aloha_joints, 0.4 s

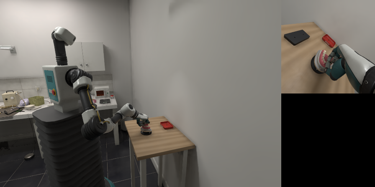R joints -30 43 122 -5 -56 63, 349 -410 925, 16 -8 -98, 88 -44 18, 0, tips 17 37 106, 19 53 107, 6 45 65, -10 42 58, -22 41 53. Torso joints 441. Base. Camera -430 -959 1441, 78 58 -25, 59 -81 -2
[-0.530, 0.755, 2.130, -0.090, -0.984, 1.100, 0.00, 0.017, 0.037, 0.106, 0.019, 0.053, 0.107, 0.006, 0.045, 0.065, -0.010, 0.042, 0.058, -0.022, 0.041, 0.053, 0.441, 0.000, 0.000, 0.000]

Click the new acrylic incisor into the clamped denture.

[-0.525, 0.730, 2.112, -0.100, -0.968, 1.082, 0.00, 0.018, 0.041, 0.104, 0.019, 0.050, 0.106, 0.006, 0.045, 0.065, -0.010, 0.042, 0.058, -0.022, 0.041, 0.053, 0.441, 0.000, 0.000, 0.000]
